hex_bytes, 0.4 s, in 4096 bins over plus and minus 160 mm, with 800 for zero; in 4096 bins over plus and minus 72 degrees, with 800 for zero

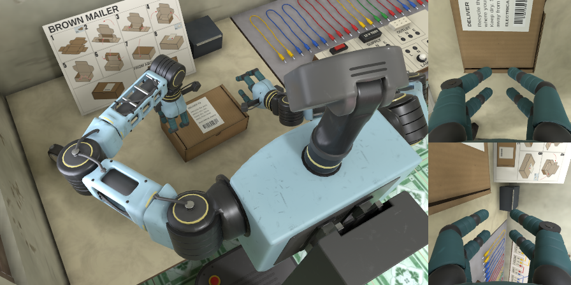R 130 963 788, -48 44 76, -23 -90 37, 30, tips 19 -23 131, 19 23 131, -19 23 131, -19 -23 131. L -86 966 643, 0 100 1, 54 1 -84, 22, tips 18 19 131, 19 -19 131, -19 -19 131, -19 19 131. Base. Camera 1098, 3 86 51, 100 -3 0

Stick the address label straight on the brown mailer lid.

804801800800800800BC98008008008008008008008008008008008006EE7DC7DC800800800CD0800800800800800800800800800800800800800800800
